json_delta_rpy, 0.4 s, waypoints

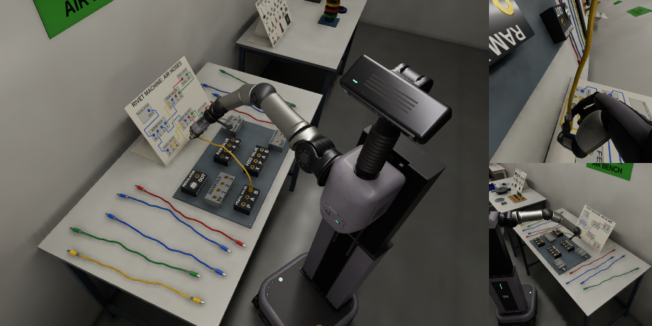R 200 -712 50, 11 -41 -91, 99 15 5, 2, tips 15 28 91, 15 49 93, 6 37 54, -9 35 49. Base. Camera 671 264 1118, -40 -52 -76, -82 57 4

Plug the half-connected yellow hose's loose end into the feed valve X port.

{"arm": {"position": {"x": -42.1, "y": 47.4, "z": 44.7}, "rotation": {"roll": 17.7, "pitch": -10.4, "yaw": -9.6}, "grip": 0.00, "thumb": {"thumb_x": 4.1, "thumb_y": 25.1, "thumb_z": -19.6}, "index": {"index_x": 6.4, "index_y": -25.5, "index_z": -22.7}, "middle": {"middle_x": 0.0, "middle_y": 1.0, "middle_z": -1.7}, "ring": {"ring_x": 0.0, "ring_y": 0.9, "ring_z": -1.8}}, "base": {"forward": 0.2, "left": 0.2, "turn_left": 0.0}}
